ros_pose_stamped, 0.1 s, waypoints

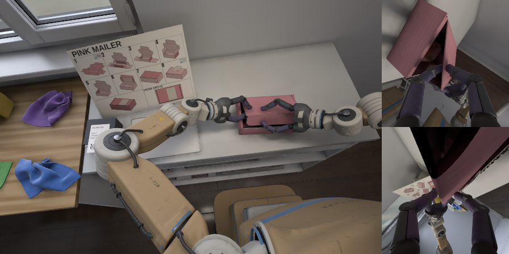R 415 47 880, 43 73 -52, -81 6 -58, 33, tips 0 -24 146, 0 25 146. L 451 98 874, 16 -88 -44, 59 -28 76, 0, tips 0 8 144, 0 -9 146. Base. Camera 108 282 1559, 40 4 -91, -9 -99 -8
right_pose: {position: {x: 0.4150, y: 0.0473, z: 0.8802}, orientation: {x: -0.681, y: 0.545, z: 0.069, w: 0.484}}
right_gripper: {position: 0.0333}
right_thumb: {thumb_x: 0.0000, thumb_y: -0.0244, thumb_z: 0.1460}
right_index: {index_x: 0.0000, index_y: 0.0254, index_z: 0.1464}
left_pose: {position: {x: 0.4505, y: 0.0981, z: 0.8744}, orientation: {x: 0.793, y: 0.304, z: -0.100, w: 0.518}}
left_gripper: {position: 0.0000}
left_thumb: {thumb_x: 0.0000, thumb_y: 0.0075, thumb_z: 0.1442}
left_index: {index_x: 0.0000, index_y: -0.0091, index_z: 0.1459}
base: {forward: 0.0000, left: 0.0000, turn_left: 0.000}

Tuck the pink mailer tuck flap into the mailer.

right_pose: {position: {x: 0.4155, y: 0.0464, z: 0.8762}, orientation: {x: -0.683, y: 0.534, z: 0.053, w: 0.495}}
right_gripper: {position: 0.0315}
right_thumb: {thumb_x: 0.0000, thumb_y: -0.0246, thumb_z: 0.1461}
right_index: {index_x: 0.0000, index_y: 0.0242, index_z: 0.1464}
left_pose: {position: {x: 0.4484, y: 0.0979, z: 0.8715}, orientation: {x: 0.801, y: 0.296, z: -0.091, w: 0.512}}
left_thumb: {thumb_x: 0.0000, thumb_y: 0.0020, thumb_z: 0.1428}
left_index: {index_x: 0.0000, index_y: 0.0040, index_z: 0.1397}
base: {forward: 0.0000, left: 0.0002, turn_left: 0.001}
